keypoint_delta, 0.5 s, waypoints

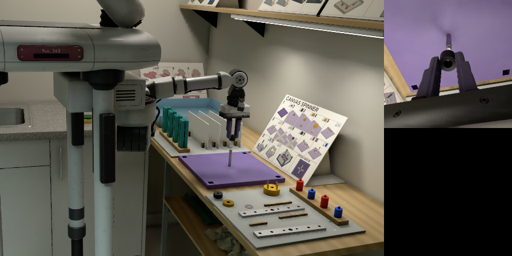R 190 491 1699, 0 100 1, -93 0 -37, 22. Base. Camera 644, 2 27 96, 100 -6 0

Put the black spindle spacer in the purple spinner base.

R498554499480501492521501509 B500500500
